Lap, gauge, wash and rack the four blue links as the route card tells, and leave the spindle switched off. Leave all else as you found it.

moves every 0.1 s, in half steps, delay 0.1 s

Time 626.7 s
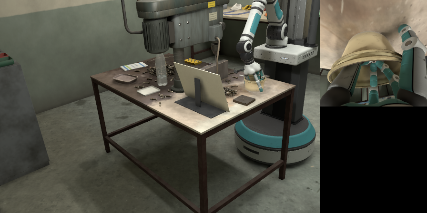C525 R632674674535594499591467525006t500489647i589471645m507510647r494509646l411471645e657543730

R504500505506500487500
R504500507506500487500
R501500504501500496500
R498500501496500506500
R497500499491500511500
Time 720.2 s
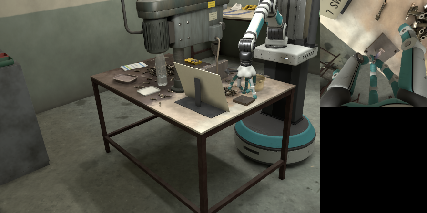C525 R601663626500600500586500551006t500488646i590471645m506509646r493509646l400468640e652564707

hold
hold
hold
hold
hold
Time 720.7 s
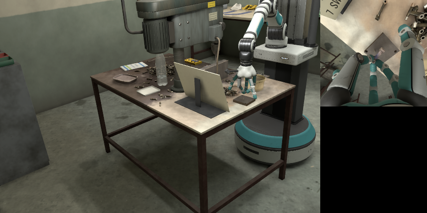C525 R601663626500600500586500551007t500488646i589471645m507509646r493508646l400468640e652564707

hold
hold
hold
hold
hold
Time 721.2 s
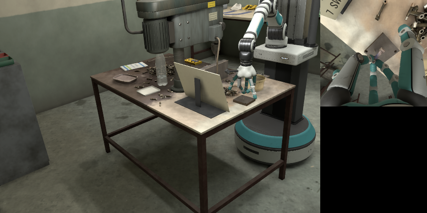C525 R601663626500600500586500551007t500488646i589471645m507509646r493508646l400468640e652564707

hold
hold
hold
hold
hold
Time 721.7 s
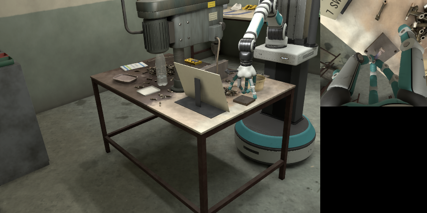C525 R601663626500600500586500551007t500488646i589471645m507509646r493508646l400468640e652564707

hold
hold
hold
hold
hold
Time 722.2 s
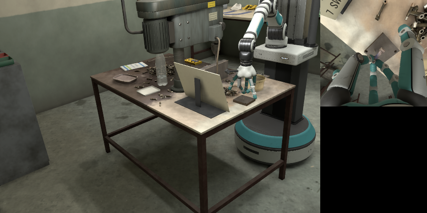C525 R601663626500600500586500551007t500488646i589471645m507509646r493508646l400468640e652564707

hold
hold
hold
hold
hold
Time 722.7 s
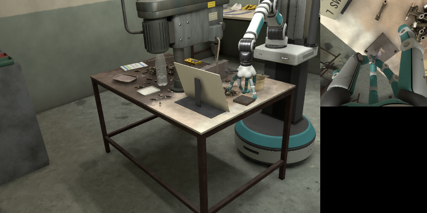C525 R601663626500600500586500551007t500488646i589471645m507509646r493508646l400468640e652564707

hold
hold
Rm494493495r505493495
hold
hold
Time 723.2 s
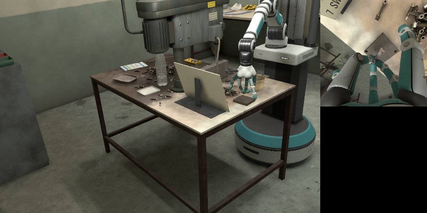C525 R601663626500600500586500551006t500488646i589471645m506509646r493508646l400468640e652564707

hold
hold
hold
hold
hold
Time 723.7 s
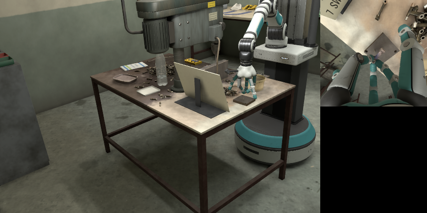C525 R601663626500600500586500551006t500488646i589471645m506509646r493508646l400468640e652564707

hold
Rt499511494m496492495
hold
hold
hold
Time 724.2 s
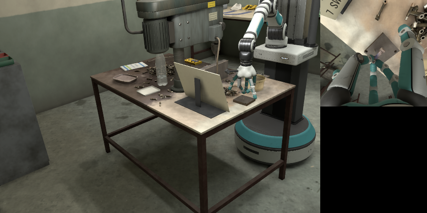C525 R601663626500600500586500551006t500488646i589471645m507509646r493509646l400468640e652564707

hold
hold
hold
hold
hold
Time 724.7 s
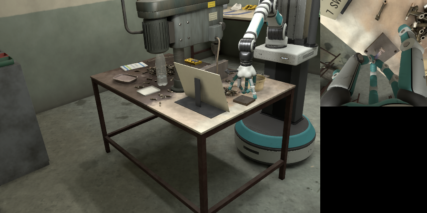C525 R601663626500600500586500551006t500488646i589471645m507509646r493509646l400468640e652564707

hold
hold
hold
hold
hold
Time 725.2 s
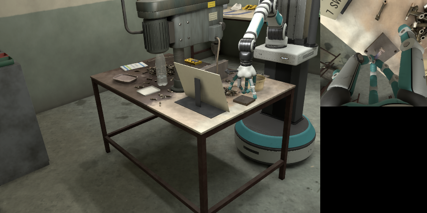C525 R601663626500600500586500551006t500488646i589471645m507509646r493509646l400468640e652564707

hold
hold
hold
hold
hold
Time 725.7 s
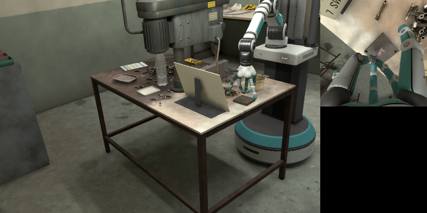C525 R601663626500600500586500551006t500488646i589471645m507509646r493509646l400468640e652564707

hold
hold
hold
hold
hold
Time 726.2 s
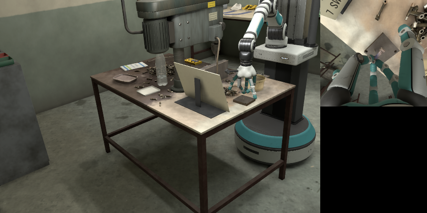C525 R601663626500600500586500551006t500488646i589471645m507509646r493509646l400468640e652564707

hold
hold
hold
hold
hold
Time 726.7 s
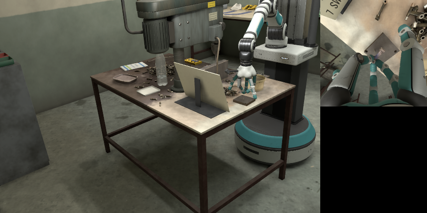C525 R601663626500600500586500551006t500488646i589471645m507509646r493509646l400468640e652564707

hold
hold
hold
hold
hold
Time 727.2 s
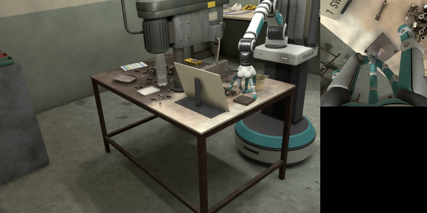C525 R601663626500600500586500551006t500488646i589471645m507509646r493509646l400468640e652564707

hold
hold
hold
hold
hold
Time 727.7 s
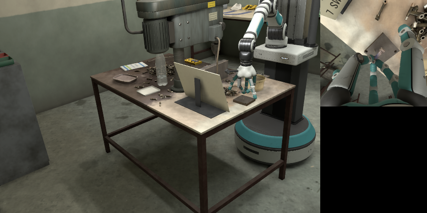C525 R601663626500600500586500551006t500488646i589471645m507509646r493509646l400468640e652564707

hold
hold
hold
hold
hold
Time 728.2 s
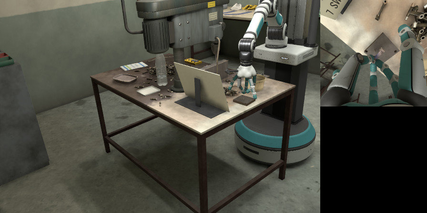C525 R601663626500600500586500551006t500488646i589471645m507509646r493509646l400468640e652564707

hold
hold
hold
hold
hold
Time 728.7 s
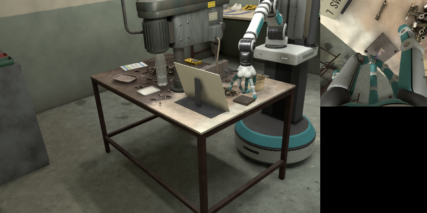C525 R601663626500600500586500551006t500488646i589471645m507509646r493509646l400468640e652564707

hold
hold
hold
hold
hold
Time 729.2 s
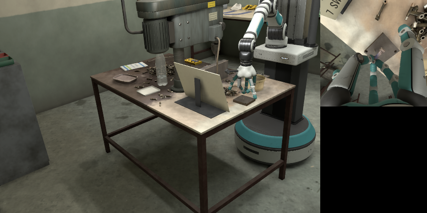C525 R601663626500600500586500551006t500488646i589471645m507509646r493509646l400468640e652564707

hold
hold
hold
hold
hold
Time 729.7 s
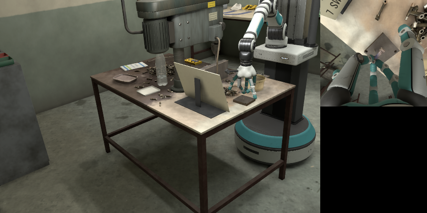C525 R601663626500600500586500551006t500488646i589471645m507509646r493509646l400468640e652564707

hold
hold
hold
hold
hold
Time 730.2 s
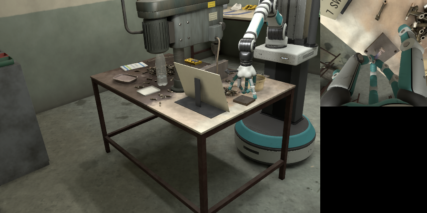C525 R601663626500600500586500551006t500488646i589471645m507509646r493509646l400468640e652564707

hold
Rt499511494m494493495
hold
hold
hold
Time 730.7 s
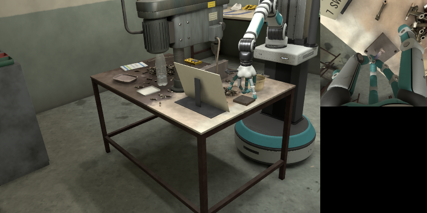C525 R601663626500600500586500551006t500489646i589471645m506509646r493509646l400468640e652564707

hold
hold
hold
hold
hold
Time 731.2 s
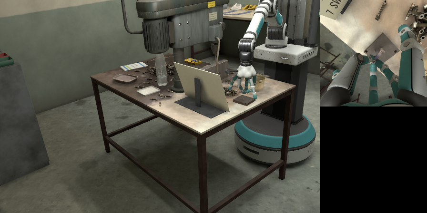C525 R601663626500600500586500551006t500489646i589471645m506510646r493509646l400468640e652564707

hold
hold
Rt499511493m496492495
Rt499511493
Rt499511493
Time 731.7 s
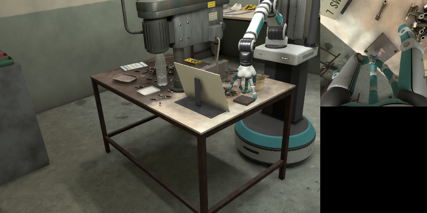C525 R601663626500600500586500551006t500489646i589471645m506509646r493509646l400468640e652564707

Rt499510494
hold
hold
hold
hold
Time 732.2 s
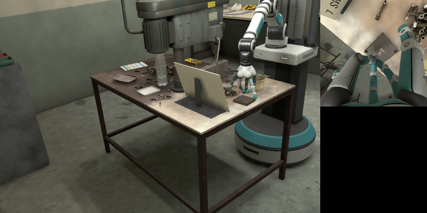C525 R601663626500600500586500551007t500489646i589471645m507509646r493509646l400468640e652564707

hold
hold
hold
hold
hold
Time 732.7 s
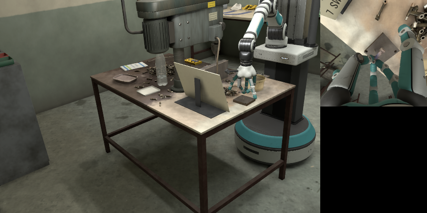C525 R601663626500600500586500551007t500489646i589471645m507509646r493509646l400468640e652564707

hold
hold
hold
hold
hold
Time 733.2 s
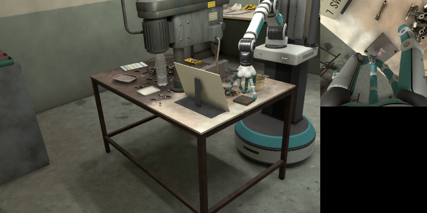C525 R601663626500600500586500551007t500489646i589471645m507509646r493509646l400468640e652564707

hold
hold
hold
hold
hold
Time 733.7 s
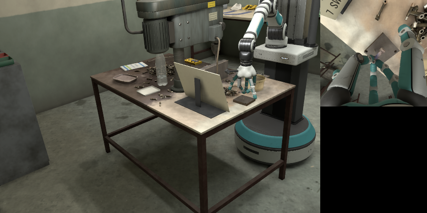C525 R601663626500600500586500551007t500489646i589471645m507509646r493509646l400468640e652564707

hold
hold
hold
Rt499510494r506493495
Rt499510494
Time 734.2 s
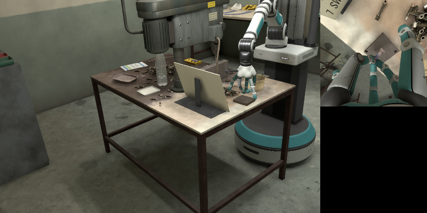C525 R601663626500600500586500551007t500489646i589471645m507509646r493509646l400468640e652564707

Rt499510494m494492494
Rt499510494
Rt499510495m494492495
Rt499510495m495492495
Rt499510494
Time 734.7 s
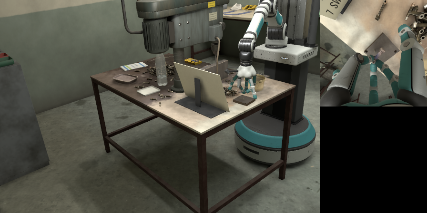C525 R601663626500600500586500551007t500489646i589471645m506510646r494509646l400468640e652564707

hold
hold
hold
hold
hold
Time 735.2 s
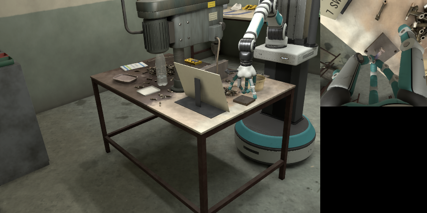C525 R601663626500600500586500551007t500489646i589471645m507509646r494509646l400468640e652564707

hold
hold
Rt499510495r505492495
Rt499510495
Rt499510495
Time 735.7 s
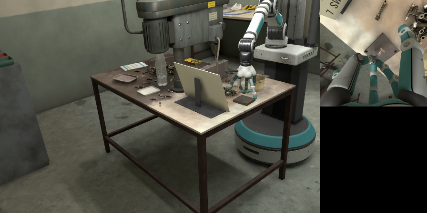C525 R601663626500600500586500551007t500489646i589471645m507509646r493509646l400468640e652564707

Rt499510494
hold
hold
hold
hold
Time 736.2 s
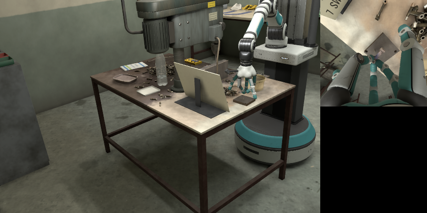C525 R601663626500600500586500551007t500489646i589471645m507509646r493509646l400468640e652564707

hold
hold
hold
hold
hold
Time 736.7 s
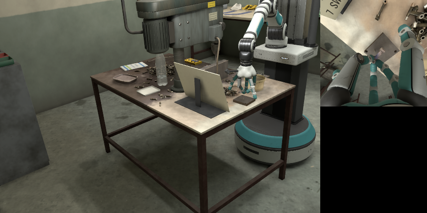C525 R601663626500600500586500551007t500489646i589471645m507509646r493509646l400468640e652564707

R497508503510500503500
R495520504517500507500
R495532504521500506500
R495532504519500506500
R497528503512500504500
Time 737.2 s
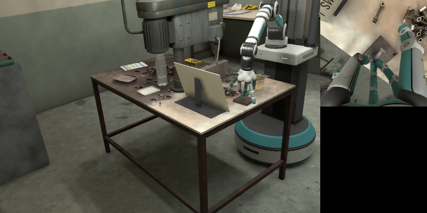C525 R600669627496599512586497551007t500489646i589471645m507509646r493509646l400468640e651570703

R499520503503498501500
R499516504493498498500
R500518506488500496500
R499512504488500496500
R499508504489500498500
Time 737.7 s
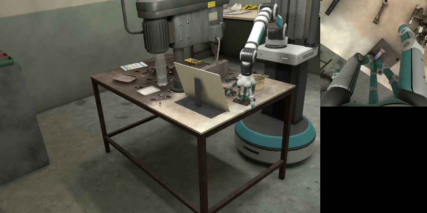C525 R599675627497599510586497551007t500489646i589471645m506509646r493509646l400468640e650573701

hold
R501502504
hold
hold
hold
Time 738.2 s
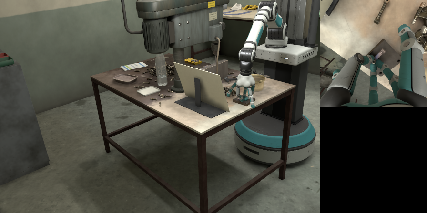C525 R599675627497600506586499551006t500489646i589471645m506509646r493509646l400468640e650571703

hold
hold
hold
hold
R501496502502500499500
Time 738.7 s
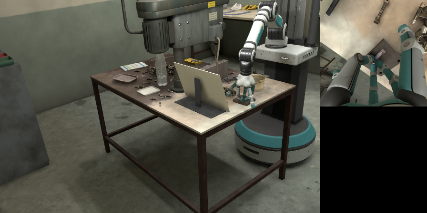C525 R599675627497600506586499551006t500489646i589471645m506509646r493509646l400468640e650571703

R503490501504500501500t499510494m495491494r505491494
R503476501507500502500
R501464502
R501464502503500501500t499511494
R501472504t499511494
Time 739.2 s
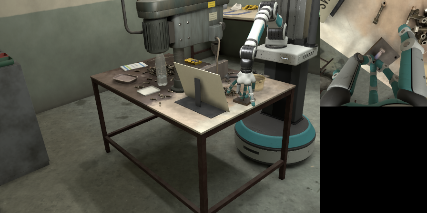C525 R599670627497599510586498551006t500488646i589471645m507509646r493508646l400468640e650571703

R508480512500502500500t499511494
R517482524497504499500t499512493
R533478542497506499500
R545470557496508499500
R553464569496510499500
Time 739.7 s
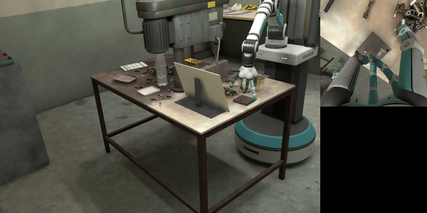C525 R605665634497600509588498548006t500488646i589471645m507509646r493508646l400468640e654563707

R557464574496510499500
R559468575495510498500
R558472577495510498500
R557476580496510499500
R557480580496510499500t499512493m495492495r506492495
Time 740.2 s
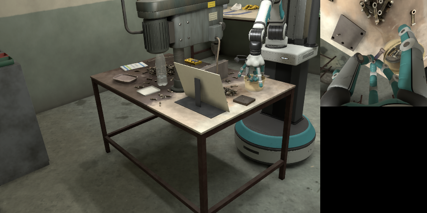C525 R620656654498600503592500540006t500488646i589471645m507509646r493508646l400468640e665543725

R554482577497510497500t499512493
R548484568497508497500t499512493
R534488552497506499500t499512493
R522492533t499512493
R510496516t499512493
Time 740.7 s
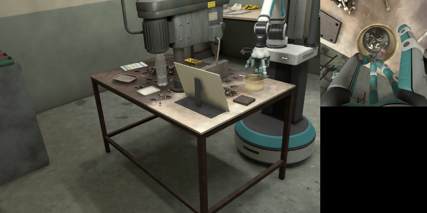C525 R633652671499600500595501533006t500488646i589471645m507509646r493509646l400468640e675533743

Rt499512493
Rt499512493
Rt499512493
Rt499512493
Rt499512493
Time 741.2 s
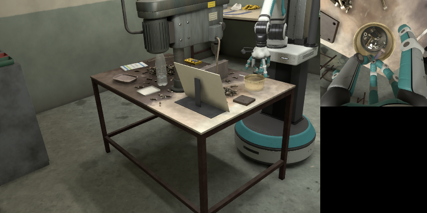C525 R634652672500600500595500533006t500488646i589471645m507509646r493509646l400468640e676532744

Rt499512493
Rt499512493
Rt499512493
Rt499512493
Rt499512493
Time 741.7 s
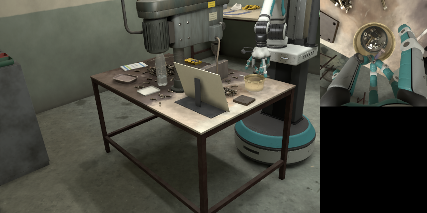C525 R634652672500600500595500533006t500489646i589471645m507509646r493509646l400468640e676532744

Rt499512493
Rt499512493
Rt499512493
Rt499512493
Rt499512493
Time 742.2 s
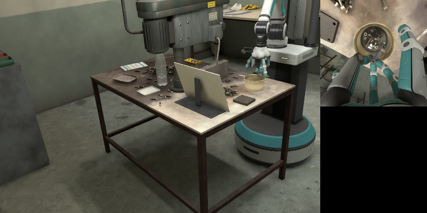C525 R634652672500600500595500533006t500489646i589471645m507509646r493509646l400468640e676532744

Rt499512493
Rt499512493
Rt499512493
Rt499512493
Rt499512493r505491494
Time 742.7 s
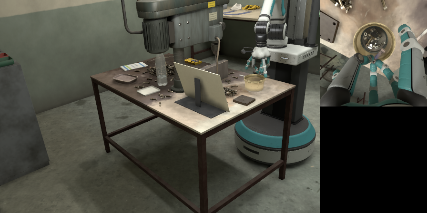C525 R634652672500600500595500533006t500489646i589471645m507509646r493509646l400468640e676532744

Rt499512493
Rt499512493m495492495
Rt499512493
Rt499512493
Rt499512493
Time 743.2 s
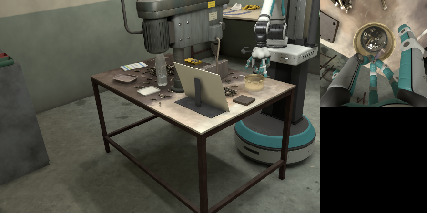C525 R634652672500600500595500533006t500488646i589471645m507509646r493508646l400468640e676532744

Rt499512493
Rt499512493r506492494
Rt499512493
Rt499512493
Rt499512493
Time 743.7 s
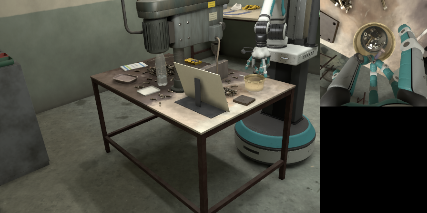C525 R634652672500600500595500533006t500488646i589471645m507509646r494509646l400468640e676532744

Rt499512493
hold
R498500505
R486510509
R477522512501498496500
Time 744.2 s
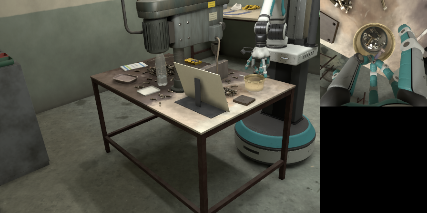C525 R633653672500600500595500533006t500488646i589471645m507509646r494509646l400468640e676532744

R475538515502496482500
R482548515504496469500
R498550511506498462500
R509548508507500464500
R511544507507500472500
